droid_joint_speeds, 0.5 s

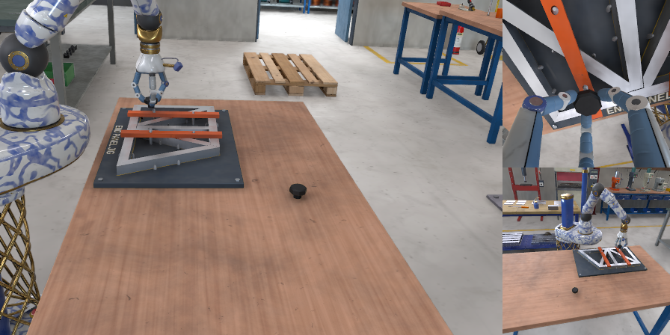R joints 47 33 50 119 -36 44 -145, 453 -39 95, 0 0 -100, -99 15 0, 36, tips 0 -24 145, 24 14 146, -22 13 146. Torso joints 575. Base. Camera -687 -1162 604, 76 49 -42, 56 -82 6

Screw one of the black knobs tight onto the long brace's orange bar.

[-0.01, 0.06, -0.02, -0.07, -0.01, 0.04, -0.03, 0.85, 0.000, 0.000, 0.000, 0.000, 0.000, 0.000, 0.000, 0.000, 0.000, 0.000, 0.000, 0.000, 0.000]
